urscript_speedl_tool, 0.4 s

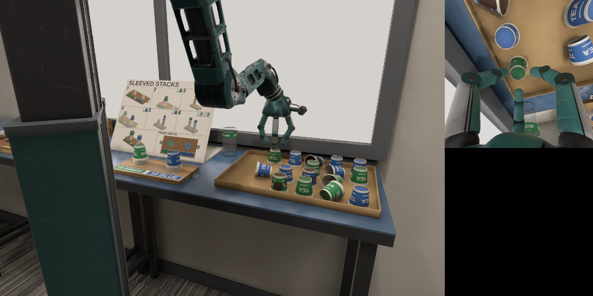R 176 280 917, 0 100 0, -95 0 -31, 46, tips 0 -31 152, 27 16 153, -27 16 152. Base. Camera 356, 0 31 95, 100 1 0

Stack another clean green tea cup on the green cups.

speedl(in_tool([0.002, -0.003, 0.057, 0.00, 0.00, 0.00]), a=5)
rq_move(193)
set_thumb([0.000, 0.009, -0.001])
set_index([-0.012, -0.008, -0.003])
set_middle([0.010, -0.006, -0.002])
set_base([0.000, 0.000, 0.000])
